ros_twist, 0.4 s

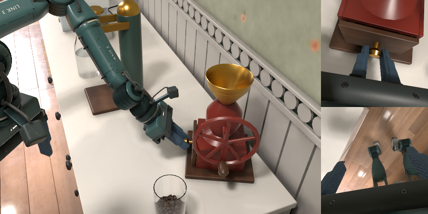R 409 80 292, 0 0 -100, 0 -100 0, 110. L 536 491 52, 66 24 -71, 33 -94 -1, 21. Camera 762 -159 712, -33 71 -62, 91 41 0

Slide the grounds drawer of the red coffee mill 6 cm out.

right_twist: {linear: {x: 0.000, y: 0.000, z: 0.000}, angular: {x: 0.00, y: 0.00, z: 0.00}}
right_gripper: {position: 0.110}
left_twist: {linear: {x: -0.056, y: -0.021, z: 0.001}, angular: {x: 0.00, y: 0.00, z: 0.00}}
left_gripper: {position: 0.000}
